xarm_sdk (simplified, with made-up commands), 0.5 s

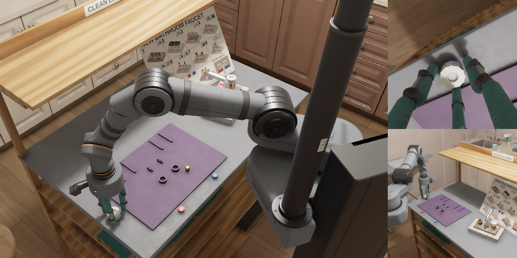R 274 548 26, 0 0 -100, 68 73 0, 51. Base. Camera -472 540 1072, 68 -23 -70, -32 -95 0
arm.set_servo_cartesian([273.9, 548.0, 26.0, -179.9, -0.2, 137.2])
arm.set_gripper_position(339)
base.move(0.0, 0.0, 0.0)

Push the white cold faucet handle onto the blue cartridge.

arm.set_servo_cartesian([274.0, 548.0, 23.4, -179.9, -0.2, 137.2])
arm.set_gripper_position(166)
